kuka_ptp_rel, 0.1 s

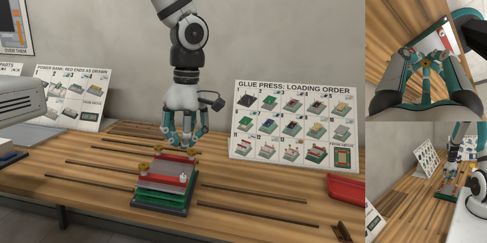R joints 61 24 122 1 34 -153, 279 -381 144, 1 1 -100, -3 100 1, 20, tips 0 -19 145, 16 -6 145, 9 14 144, -10 15 145, -18 -6 145. Torso joints 737. Base. Camera -199 -474 361, 93 19 -32, 21 -98 4

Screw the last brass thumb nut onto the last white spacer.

PTP_REL {A1 2.26, A2 -0.37, A3 0.61, A4 -0.06, A5 -0.26, A6 -4.15}
GRIP(5.0)
